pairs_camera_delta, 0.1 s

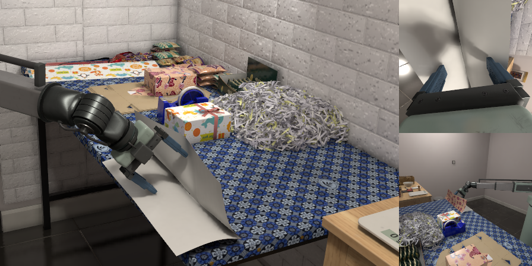R -74 80 1196, 62 54 57, 65 -76 2, 94. Camera 597, 6 -93 -37

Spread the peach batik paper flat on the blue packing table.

position x=+12 y=+7 z=+9 rotation rx=+3.4 ry=+2.8 rz=-6.6
